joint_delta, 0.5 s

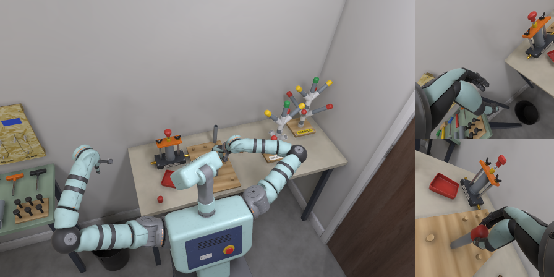R joints 89 89 -63 132 96 -68 62, 479 -193 155, 0 0 -100, 88 48 0, 23, tips 13 22 104, 20 59 106, 6 58 105. L joints 68 126 -22 113 142 -90 53, 419 382 362, 0 0 -100, -100 0 0, 40, tips 12 -13 105, 20 -66 106, 5 -65 105. Torso joints 148. Base. Camera -509 231 1417, 65 -24 -72, -31 -95 3

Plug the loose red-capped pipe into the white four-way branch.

R500501500500501500499485t501514496i499491498m499493497 L500500500500500500500501t500500500i500499500m500500500 B500500500
